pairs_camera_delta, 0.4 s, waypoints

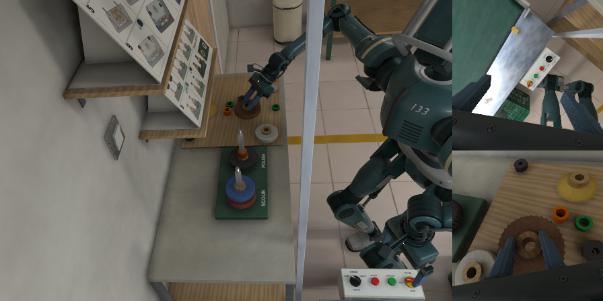R 87 -191 1536, -56 73 40, -38 -65 66, 36. L 423 264 908, 12 67 74, -31 -68 66, 110. Base. Camera 1906, -12 -67 -74

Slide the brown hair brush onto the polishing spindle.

R: position x=-27 y=+9 z=-161 rotation rx=-0.2 ry=-2.6 rz=-3.0 grip=-36 | L: position x=+0 y=+0 z=+0 | base forward=+0 left=+0 turn_left=+0.0
